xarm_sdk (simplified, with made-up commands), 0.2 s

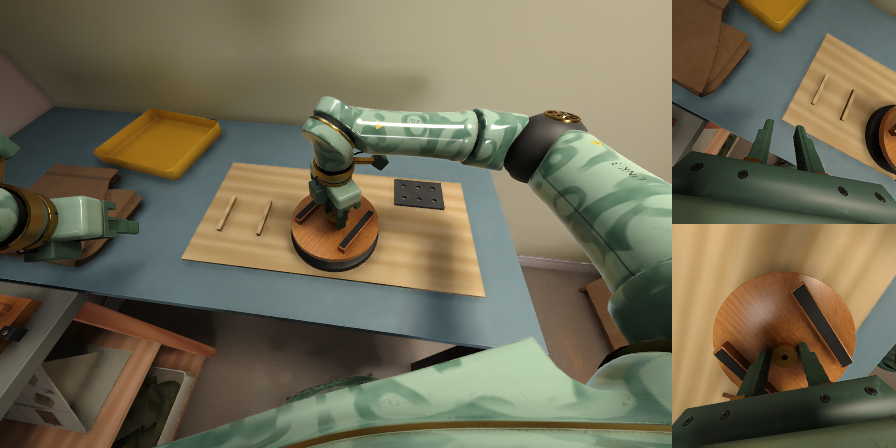R 469 -88 77, 0 0 -100, -96 -27 0, 41. L 452 272 175, 49 -4 -87, -9 -100 0, 29. Camera 161 -17 500, 55 -13 -82, -23 -97 0
right.set_servo_cartesian([468.7, -87.7, 76.7, -180.0, -0.3, -74.1])
right.set_gripper_position(317)
left.set_servo_cartesian([451.5, 272.2, 175.1, 179.9, -29.3, -4.8])
left.set_gripper_position(223)

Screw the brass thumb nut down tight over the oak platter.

right.set_servo_cartesian([469.1, -87.5, 77.1, -180.0, -0.2, -47.5])
left.set_servo_cartesian([451.4, 272.3, 175.2, 179.9, -29.3, -4.8])
